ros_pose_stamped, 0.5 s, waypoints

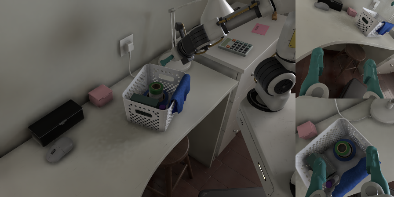R 383 -335 995, 37 -53 -76, -82 -58 0, 72. L 418 264 890, 41 -87 -27, -87 -47 17, 72. Camera 514 505 1572, -3 -73 -68, -100 5 0
right_pose: {position: {x: 0.3833, y: -0.3345, z: 0.9955}, orientation: {x: 0.835, y: -0.431, z: 0.305, w: 0.158}}
right_gripper: {position: 0.0715}
left_pose: {position: {x: 0.4184, y: 0.2640, z: 0.8900}, orientation: {x: 0.710, y: -0.365, z: 0.479, w: 0.366}}
left_gripper: {position: 0.0720}

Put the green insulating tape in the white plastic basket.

finished: true
